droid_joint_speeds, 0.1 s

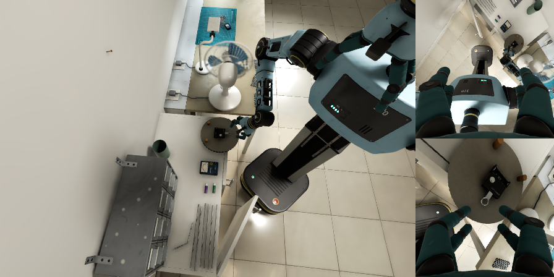R joints -31 48 -30 125 -7 -85 146, 228 -320 880, 18 -42 -89, -10 -91 41, 46, tips 19 -30 131, 19 31 132, -19 31 132, -19 -32 131. L joints 155 -3 -94 57 -28 115 -17, 281 -56 1550, 0 0 -100, 0 -100 0, 112, tips 19 66 131, 19 -66 131, -19 -66 131, -19 66 131. Torso joints 885. Camera 667 -27 1856, -26 -33 -91, -77 64 -1

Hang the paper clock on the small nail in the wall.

[-0.01, -0.06, 0.07, -0.13, 0.09, 0.02, -0.01, 0.63, 0.000, -0.017, 0.010, 0.000, 0.027, 0.010, 0.000, 0.026, 0.010, 0.000, -0.018, 0.010, 0.00, 0.00, 0.00, 0.00, 0.00, 0.00, 0.00, 0.00, 0.000, 0.000, 0.000, 0.000, 0.000, 0.000, 0.000, 0.000, 0.000, 0.000, 0.000, 0.000, 0.000]
